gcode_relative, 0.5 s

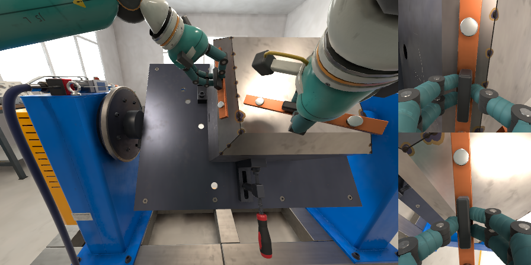R 442 -186 1024, 82 -41 -40, 26 -35 90, 8, tips 0 -13 145, 12 12 145, -12 12 146. L 591 -48 1083, 62 -65 -45, -51 -76 39, 8, tips 0 13 145, 12 -12 146, -12 -12 146. Base. Head 0 20. Camera 201 0 1062, 94 0 -34, 0 -100 0

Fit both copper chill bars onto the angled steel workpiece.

T1 G91 G1 X0.0 Y0.0 Z0.0 A0.0 B0.0 C0.0 S0.0
T1 M100 (index) 0.0 1.0 0.5
T2 G91 G1 X6.1 Y-8.8 Z-5.7 A0.0 B0.0 C0.0 S0.0
